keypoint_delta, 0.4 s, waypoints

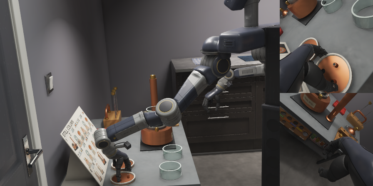R 394 648 2024, 0 100 0, -100 0 -5, 35, tips 15 22 124, 24 72 125, 6 72 125, -10 40 66, -21 39 59. L -132 739 1434, 5 99 -10, -38 -8 -92, 83, tips 15 2 125, 24 -96 126, 6 -96 125, -10 -40 63, -21 -39 57. Base. Camera 753, -2 24 97, 100 8 0

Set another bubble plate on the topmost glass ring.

R500500500504500500495500500t500500500i500500500m500500500r500500500l500500500 L507483513510500512491498488t501480501i499510501m500510500r500500496l500499496 B500500500
